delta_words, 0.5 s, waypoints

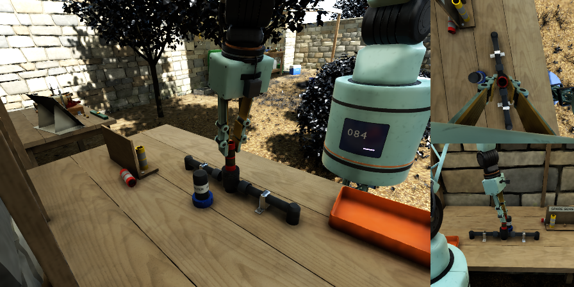R 28 257 546, -12 97 21, 87 0 49, 29. Camera 411, -2 42 91, 100 5 0

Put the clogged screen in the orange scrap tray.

R right 8 up 37 near 4 cw 1 close 4
